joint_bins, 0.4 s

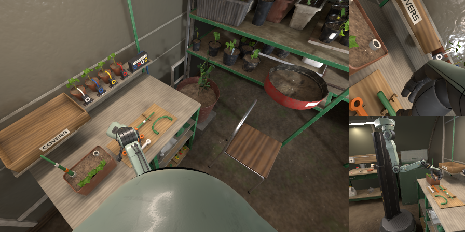R joints -30 2 108 8 -65 -40, 531 289 135, 35 -10 -93, 44 89 7, 26, tips 19 33 148, 27 79 150, 5 79 150, -16 80 146. Torso joints 779. Base. Camera 102 1 929, 58 1 -81, 1 -100 0

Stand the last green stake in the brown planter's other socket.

169 170 64 173 113 121 59 128 128 128 128 128 128 128 128 128 128 128 128 128 128 128 128
